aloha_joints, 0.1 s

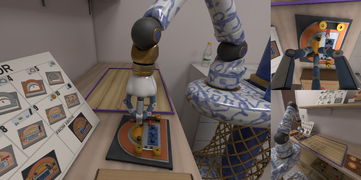R joints -24 35 17 97 -15 48 -100, 459 295 77, 5 0 -100, -85 52 -4, 18, tips 0 -19 146, 12 8 145, -15 10 146. Torso joints 550. Base. Camera 451 669 348, 5 -90 -42, -100 -6 1
[-0.425, 0.604, 0.304, 1.692, -0.267, 0.846, -1.746, 0.13, 0.000, -0.019, 0.146, 0.012, 0.008, 0.145, -0.015, 0.010, 0.146, 0.550, 0.000, 0.000, 0.000]

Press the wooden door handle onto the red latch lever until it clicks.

[-0.348, 0.537, 0.308, 1.787, -0.177, 0.744, -1.688, 0.11, 0.000, -0.018, 0.146, 0.013, 0.007, 0.144, -0.013, 0.008, 0.145, 0.550, 0.000, 0.000, 0.000]
